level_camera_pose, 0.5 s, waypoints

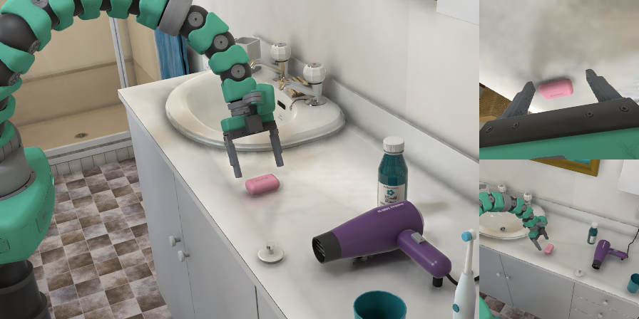R -13 656 1247, 16 90 -41, 92 0 38, 90. Camera 687, -4 45 89, 100 8 0
R497664562516590459592500538090

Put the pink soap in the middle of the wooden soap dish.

R498667549516590459592500538090
